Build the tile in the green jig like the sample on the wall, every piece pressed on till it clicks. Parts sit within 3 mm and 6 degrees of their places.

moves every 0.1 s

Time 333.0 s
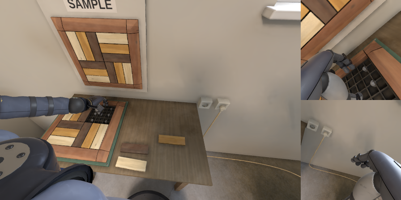C547 R615565267500600500542500591096t515488623i521606624m504606625r487607622l472604602e626550174 L429644368503599514477514404053t515487625i524420626m506420625r490459566l479461560e375553292 E524547

L513499496500518500500
L513500495499518500500
L514501493499519500500
L513500493499519500500
L511500494499517500500
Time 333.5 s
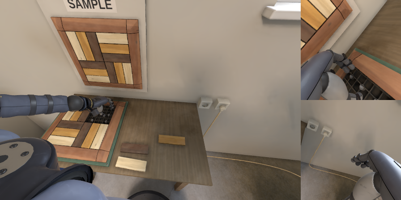C547 R615565267500600500542500591096t515488623i521606624m504606625r487607622l472604602e626550174 L436644365507599511445513417053t515487625i524420626m506420625r490459566l479461560e375553293 E524547

L511500494500515500500
L511500493500514501500
L510500493499514501500
L510500493499515500500
L512500492500516500500
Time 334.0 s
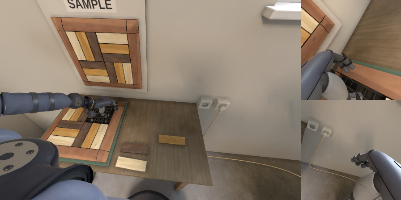C547 R615565267500600500542500591096t515488623i521606624m504606625r487607622l472604602e626550174 L442644361509599507425512435053t515487625i524420626m506420625r490459566l479461560e376553294 E524547

L513500490500518500500
L514500489500519501500
L514499489500519501500
L514499488499519501500
L513500487499519500500
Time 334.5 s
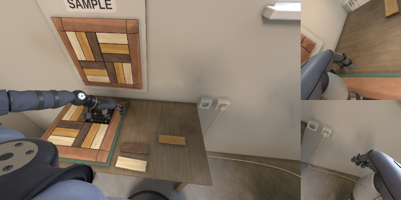C547 R615565267500600500542500591096t515488623i521606624m504606625r487607622l472604602e626550174 L449644355509599504407510463053t515487625i524420626m506420625r490459566l479461560e378555297 E524547

L513500486499519500500
L513500486500518501500e505502510
L513500486500518501500e506502510
L513500485500519501500e506503510
L512501484500519501500e506504509
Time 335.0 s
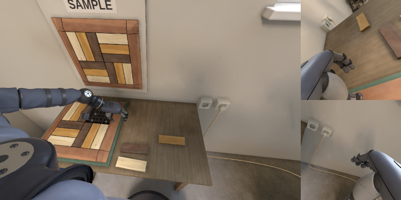C547 R615566267500600500542500591096t515488623i521606624m504606625r487607622l472604602e626550174 L456644347509600501400509497053t515487625i524420626m506420625r490459566l479461560e380557302 E524547

L513500484500519501500e507502511
L513500483499518501500e507503510
L513500482499518500500
L513500481500519500500
L513500481500519501500
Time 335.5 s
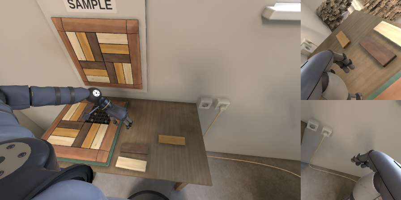C547 R615565267500600500542500591096t515488623i521606624m504606625r487607622l472604602e626550174 L463644338507600498406508532053t515487625i524420626m506420625r490459566l479461560e384559307 E524547

L513500481500519501500
L512500480500518501500
L512500479500518501500
L513499479500519500500
L513499480501519500500
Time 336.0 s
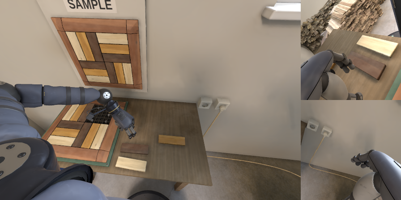C547 R615565267500600500542500591096t515488623i521606624m504606625r487607622l472604602e626550174 L469644327505600496422506563053t515487625i524420626m506420625r490459566l479461560e389562313 E524547

L513500479501518501500
L513500479500518501500
L513500479500519500500e516502515
L512500479500519500500
L512500479500518501500
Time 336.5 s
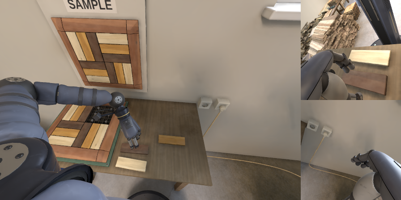C547 R615566267500600500542500591096t515488623i521606624m504606625r487607622l472604602e626550174 L476644315503600496448505586053t515487625i524420626m506420625r490459566l479461560e397564320 E524547

L512500479501518501500
L513499479501519500500
L513500479500519500500
L512500479500518500500
L512500478500518500500
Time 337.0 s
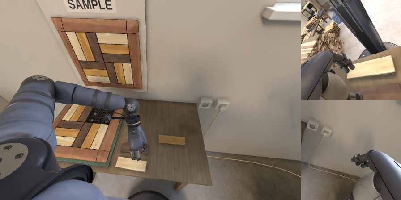C547 R615566267500600500542500591096t515488623i521606624m504606625r487607622l472604602e626550174 L482645304500600497481504598053t515487625i524420626m506420625r490459566l479461560e409568327 E524547

L513501479501519500500e529504515
L513503479501519500500
L512505480501518500500
L509509483500514500500
L506514489500509500500
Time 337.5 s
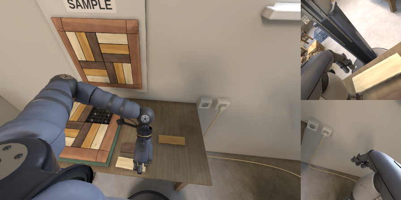C547 R615566267500600500542500591096t515488623i521606624m504606625r487607622l472604602e626550174 L488647293500600498513502599053t515487625i524420626m506420625r490459566l479461560e424571333 E524547

L502512495500504500500
hold
hold
hold
L500509500
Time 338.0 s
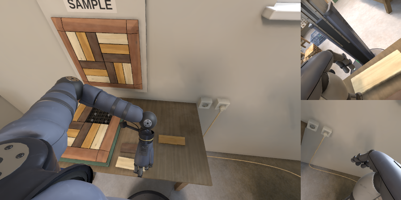C547 R615565267500600500542500591096t515488623i521606624m504606625r487607622l472604602e626550174 L489650292500600498517502599053t515487625i524420626m506420625r490459566l479461560e427573334 E524547

L500518500
L500519499
L500514500
L499508500
hold
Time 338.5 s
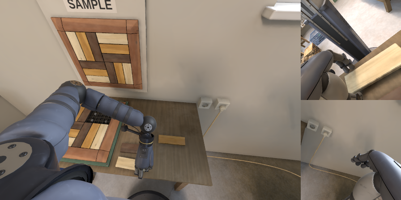C547 R615565267500600500542500591096t515488623i521606624m504606625r487607622l472604602e626550174 L489657292499600498517502599053t515487625i524420626m506420625r490459566l479461560e428577333 E524547

L500500500
Lt500496500i500504500m500504500
Lt500488500i500512500m500512500
L500500500i500512500m500512500
Lt500499500i500500499m500500499
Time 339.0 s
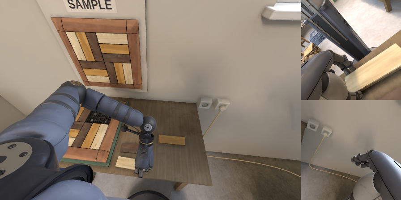C547 R615565267500600500542500591096t515488623i521606624m504606625r487607622l472604602e626550174 L489657292500600498517502599043t515484625i524427626m506427626r490459566l479461560e428577333 E524547

L500501500t501487497i499503498m500502498r500500498l500499498
Lt502475494i498508498m500507497r500500497l501500497
L500498500t502471492i498513497m500512496l501500497
L500488500t502474493m499513496r500500497l501499497
L499478501t502473493i499517497m499516496r500500497l501500497e496486503
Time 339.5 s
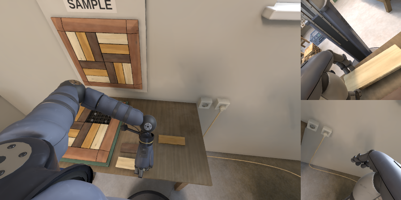C547 R615565267500600500542500591096t515488623i521606624m504606625r487607622l472604602e626550174 L489654292500600498517502599041t515481624i523425625m506425625r490460562l479460556e427577333 E524547

L497473506500497500500r500500497l500500498
L494473513500493500500i499516497m500515496r500500497l500500498
L491480522499488500500
L488489529499484500500t502471492m500514496r500499497l500499498
L486496533499482500500
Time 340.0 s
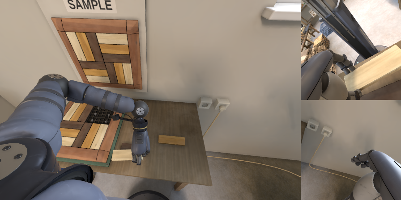C547 R615566267500600500542500591096t515488623i521606624m504606625r487607622l472604602e626550174 L485644303500600497497503600041t515481624i524426625m506426625r491459558l479460552e417569331 E524547

L486499534500481500500
L486500533500481500500r499499499l500499499
L486500533500481500500
L485500533500481500500
L486500533500482500500t503471492r500499499e485494491
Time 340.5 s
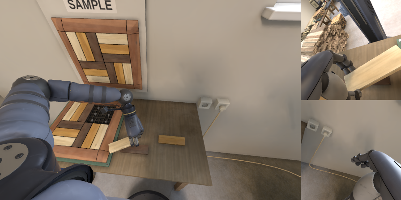C547 R615566267500600500542500591096t515488623i521606624m504606625r487607622l472604602e626550174 L477644321502600497462504592041t515481624i524426625m507425625r490458556l478459551e404566325 E524547

L486500533500482500500e488492493
L486500534500482500500
L486500533500481500500
L486500532500481500500
L485500530500482500500
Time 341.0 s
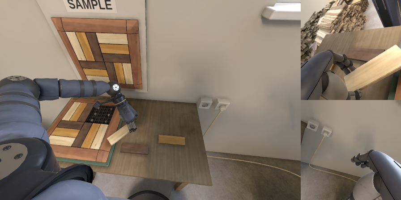C547 R615565267500600500542500591096t515488623i521606624m504606625r487607622l472604602e626550174 L470644339503600497433504574041t515481624i524426625m507425625r490457556l478459551e398563321 E524547

L485500528500482500500
L486500526500481500500
L485500525500481500500
L485500524500482500500
L485500522500482500500
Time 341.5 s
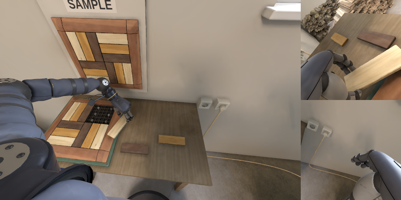C547 R615565267500600500542500591096t515488623i521606624m504606625r487607622l472604602e626550174 L462644353504600498412505547041t515481624i524426625m507425625r490457556l478459551e393563317 E524547

L485500520500481500500
L484499520500481499500
L484499518501482499500
L484500516501482500500
L484500515500481500500
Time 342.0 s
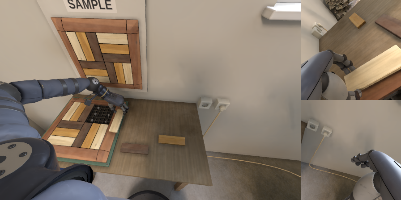C547 R615565267500600500542500591096t515488623i521606624m504606625r487607622l472604602e626550174 L454644363505600500401505514041t515481624i524426625m507425625r490457556l478459551e389562312 E524547

L484500515500481500500
L484500514500482500500
L484499513500482499500
L484499512501481499500
L484500510501481500500
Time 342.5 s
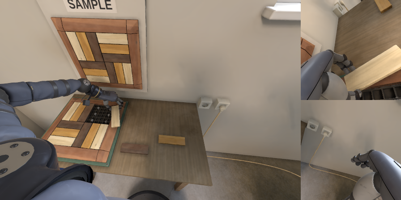C547 R615565267500600500542500591096t515488623i521606624m504606625r487607622l472604602e626550174 L445644370506600502403506479041t515481624i524426625m507425625r490457556l478459551e385560308 E524547

L484500509500482500500
L484500509500482500500
L484500508500481500500
L484500507501481499500
L483499507501482499500
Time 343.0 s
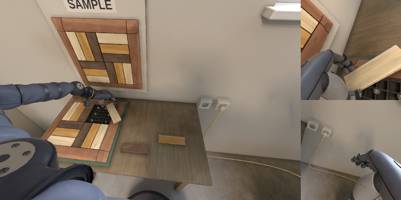C547 R615565267500600500542500591096t515488623i521606624m504606625r487607622l472604602e626550174 L436644375506600505416507447041t515481624i524426625m507425625r490457556l478459551e381557303 E524547

L483500506500482500500
L483500505500481501500
L483500505500481500500
L483499504501482499500
L483500503500482500500
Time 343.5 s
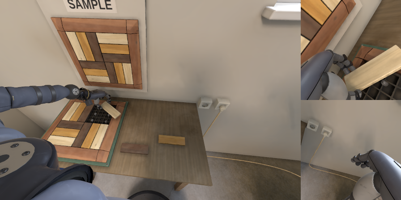C547 R615565267500600500542500591096t515488623i521606624m504606625r487607622l472604602e626550174 L427644377504600507438508422041t515481624i524426625m507425625r490457556l478459551e378555298 E524547

L484500503500481500500
L484499503500481500500
L483500502500481500500
L483500502501481500500
L483500502501481500500
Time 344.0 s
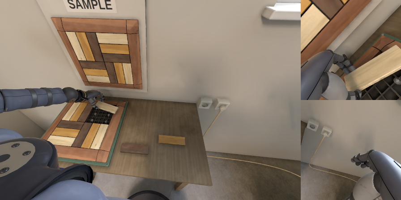C547 R615565267500600500542500591096t515488623i521606624m504606625r487607622l472604602e626550174 L418644379502600508469508405041t515481624i524426625m507425625r490457556l478459551e376554295 E524547

L484499502501482500500
L487499502500485500500
L491500501500490500500
L495500501500495500500
L498500500
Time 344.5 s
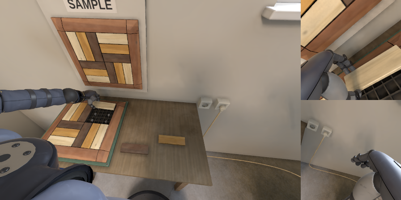C547 R615565267500600500542500591096t515488623i521606624m504606625r487607622l472604602e626550174 L413644380500600509488509401041t515481624i524426625m507425625r490457556l478459551e376553294 E524547

hold
hold
L500504500501499498500
L500509500501499497500
L499510499
L500508500
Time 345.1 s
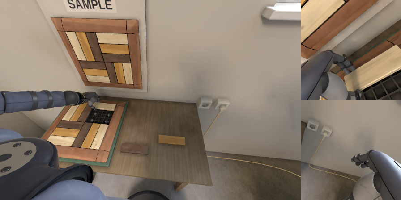C547 R615565267500600500542500591096t515488623i521606624m504606625r487607622l472604602e626550174 L413648380502600509489510401041t515481624i524426625m507425625r490457556l478459551e376554295 E524547

L500506500
L500505500t503478495i499511498m499511497
L500503500t501492499i500504499m500504499
Lt500501500i500499500m500499500
Lt499502500i500498500m500498500
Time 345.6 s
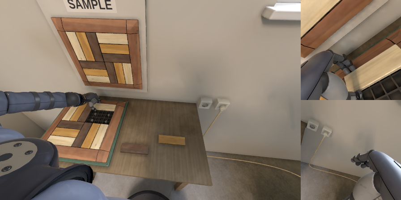C547 R615565267500600500542500591096t515488623i521606624m504606625r487607622l472604602e626550174 L413650380502600509489510401044t515484625i524424625m506424625r490457556l478459551e377555296 E524547

Lt500502500i500497500m500497500
Lt500503500i500496500m500496500
Lt500504500m500496500r500500503l500500503
Lt500502500m500498500r500501504l500501503
L501500499r500502507l501502506
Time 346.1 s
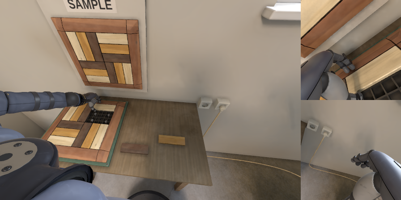C547 R615565267500600500542500591096t515488623i521606624m504606625r487607622l472604602e626550174 L413650380502600510489510401052t515487625i524420625m506420625r490458559l478459554e377555296 E524547

L506497495r500501504
L513495489r500500503l500500503
L521496482r500500502l500500502
L526499478500500501500r500500502
L521503482r500500502
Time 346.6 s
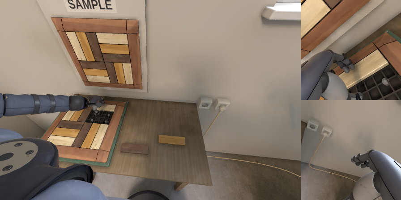C547 R615565267500600500542500591096t515488623i521606624m504606625r487607622l472604602e626550174 L422648372502600510489510401052t515487625i524420625m506420625r490459565l478461559e376554295 E524547

L513507490l500500501
L506512496r500501501
L502514499
L500518498
L500522498
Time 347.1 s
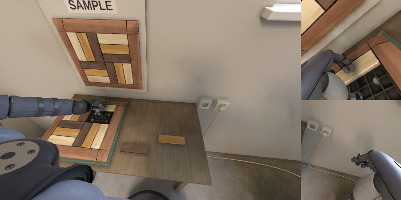C547 R615566267500600500542500591096t515488623i521606624m504606625r487607622l472604602e626550175 L424651372502599513489513401051t515487625i524421625m506421624r490460566l478461560e377555298 E524547

L500521498i500499501m501499502
L500521498i500498501m501498502
hold
hold
L499509498i500497502m501497503
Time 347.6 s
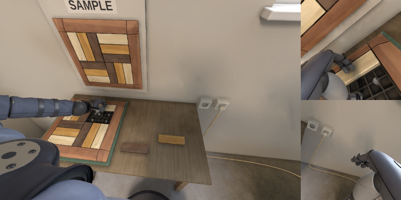C547 R615566267500600500542500591096t515488623i521606624m504606625r487607622l472604602e626550175 L424651372502599515490515402052t515487625i524420625m506420624r490460566l478461560e377556298 E524547

L501498498i500496502
L509490497m501498502
L520485492i500500499
L534487485498500501500i500502499m500501499
R501500498 L545494479
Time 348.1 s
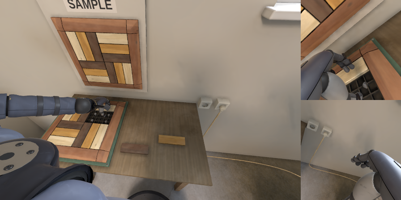C547 R615565267500600500542500591096t515488623i521606624m504606625r487607622l472604602e626550174 L435645366501600509489510401054t515487625i524419626m507418626r490460566l478461560e377554296 E524547

L551499478498500500500
L551501480
L551501480e520517527
L551501478499501500500e525517530
R501500498 L552499478
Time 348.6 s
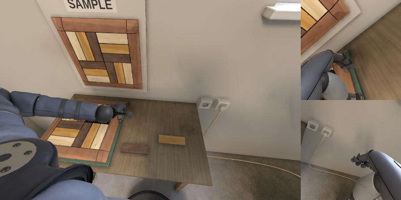C547 R615565267500600500542500591096t515488623i521606624m504606625r487607622l472604602e626550174 L462645353501600507489507401053t515487625i524419626m507419626r490460566l478461560e386562309 E524547

L552500478498500500500
L552501479
L551501479
L551500479499500501500e545523527
L552499478e550520526
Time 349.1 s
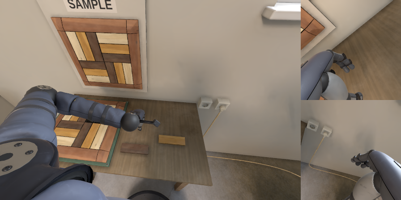C547 R615565267500600500542500591096t515488623i521606624m504606625r487607622l472604602e626550174 L490645341501600505489505401053t515487625i524419626m507419626r490460566l478461560e407575324 E524547

L552500479499500500500e553520521
L551501478e554521515
L551500478499500500500e555520511
R499500500 L551500478498501500500e556518507
L549501480e554515503
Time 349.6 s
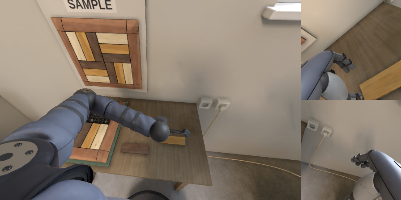C547 R615565267500600500542500591096t515488623i521606624m504606625r487607622l472604602e626550174 L518646329500600503488503401053t515487625i524419626m507419626r490460566l478461560e436586331 E524547

L545503481499500500500
L532508486
L519511492
L507508497
hold
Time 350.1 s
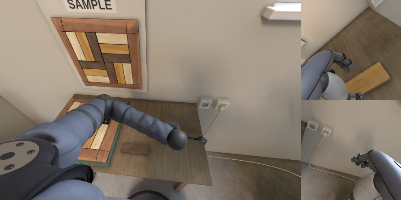C547 R615566267500600500542500591096t515488623i521606624m504606625r487607622l472604602e626550174 L530649324500600502489502401053t515487625i524419626m507419626r490460566l478461560e453592329 E524547

hold
L500500500
L500502500
L499510500
L498518500
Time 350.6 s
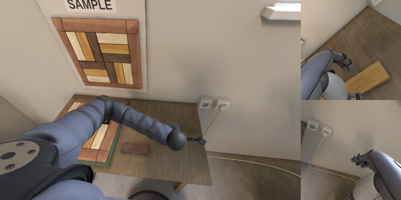C547 R615566267500600500542500591096t515488623i521606624m504606625r487607622l472604602e626550174 L529652324500600502489502401053t515487625i524419626m507419626r490460566l478461560e452593329 E524547

L498519500e500505497
L500515500
L500508500
L500503500
hold
Lt500496500i500504500m500505500
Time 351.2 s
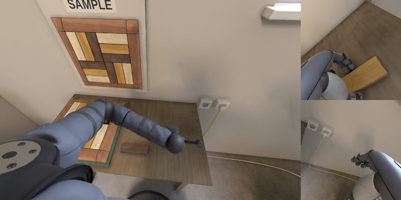C547 R615566267500600500542500591096t515488623i521606624m504606625r487607622l472604602e626550174 L529658324500600502489502401053t515487625i524419626m507419626r490460566l478461560e452595328 E524547

Lt500488500i500512500m500513500
L500501500i500512500m500513500
Lt500501500i500502500m500501500
Lt501488498i499503499m499504498r500500499l501500499
Lt502476495i499508498m499509496r500500497l501500497
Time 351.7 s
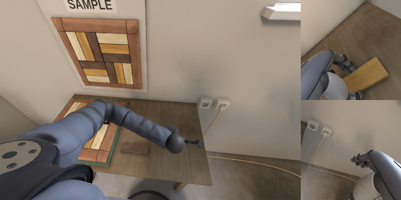C547 R615566267500600500542500591096t515488623i521606624m504606625r487607622l472604602e626550174 L529658324500600502489502401043t515484625i524426626m507426626r490460566l478461559e452595328 E524547

L500499500t503469492i499513497m499514495
L499489500i499514497r500500497l501500497
L498478501t502470492i499516497m500516495r500500497
L493472503l500500498
L484473506r500500497l500500498e484484509
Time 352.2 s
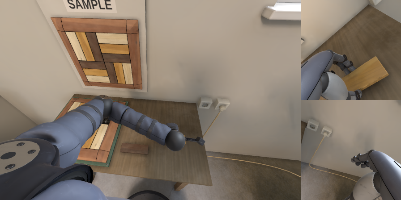C547 R615566267500600500542500591096t515488623i521606624m504606625r487607622l472604602e626550174 L528650325501600502489502401041t515482625i524426626m507426626r490460561l479461555e451592329 E524547

L469482511501500500500e469483507
L457491516502500500500t502469491i498515496m499515495r500499497l500499498e455484503
L450497519503500500500e447485498
L449499519503500500500e445484494
L449500519503500500500r499499499l500499498e445482490
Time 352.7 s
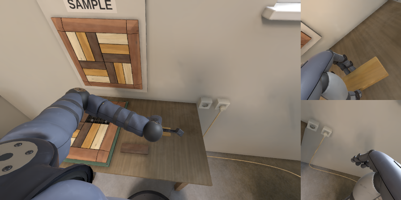C547 R615566267500600500542500591096t515488623i521606624m504606625r487607622l472604602e626550174 L506645333501600506489506401041t515482625i524426626m507426626r490459558l479460553e427584330 E524547

L450500519e446480486
L450500518502500500500e446479481
L449500518503500500500r500499499e450478477
L449500519503500500500e453477474
L449500519503500500500e455476471
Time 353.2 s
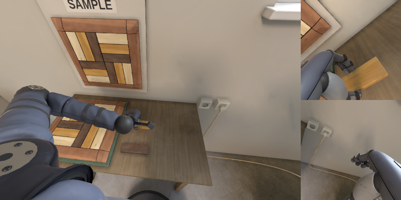C547 R615565267500600500542500591096t515488623i521606624m504606625r487607622l472604602e626550174 L479645344501599511488511401041t515482624i524426625m507426626r490458556l478459551e400572320 E524547

L449499519503500500500e459475469
L449500519503500500500e466476469
L450500519503500499500
L450500519503500499500
L449500519
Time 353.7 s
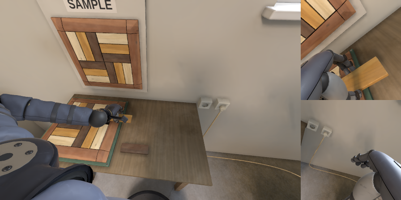C547 R615565267500600500542500591096t515488623i521606624m504606625r487607622l472604602e626550174 L452645355502599516488516402041t515482624i524426625m507426626r490458556l478459551e381560303 E524547

L449499519502500500500
L451499518503500500500
L454500517503500500500
L463500514502500500500
L474500510
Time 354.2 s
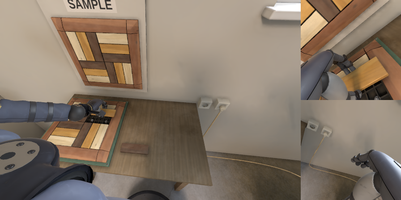C547 R615565267500600500542500591096t515488623i521606624m504606625r487607622l472604602e626550174 L427645364502598520488520403041t515482624i524426625m507426626r490458556l478459551e375552291 E524547

L486500505501500500500
hold
hold
hold
hold
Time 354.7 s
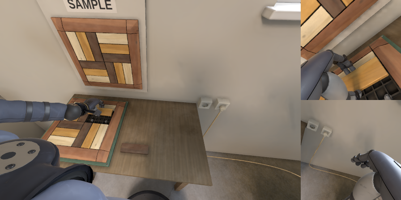C547 R615565267500600500542500591096t515488623i521606624m504606625r487607622l472604602e626550174 L424645366502598521488521403041t515482624i524426625m507426626r490458556l478459551e374551290 E524547

L500504500500499498500
L500509500500499497500
L500510500500500498500
L500508500
L500506500
